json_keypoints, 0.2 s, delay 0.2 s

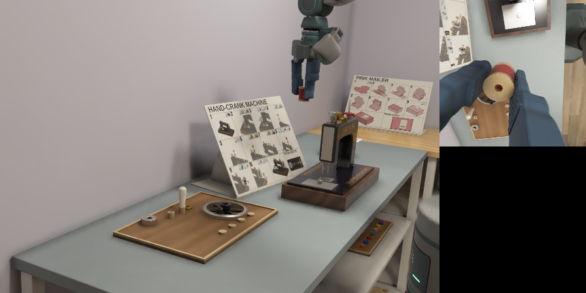R 437 -304 333, 1 2 -100, -67 74 1, 28. Base. Camera 518 1215 521, 10 -97 -23, -99 -12 5
{"arm": {"points": [436.6, -305.4, 453.2, 453.5, -321.3, 333.1, 421.4, -285.8, 333.4]}, "base": [0.0, 0.0, 0.000]}

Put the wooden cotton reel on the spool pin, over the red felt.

{"arm": {"points": [381.4, -407.0, 473.2, 392.8, -426.3, 353.1, 369.6, -386.7, 353.3]}, "base": [-0.1, -0.2, 0.000]}
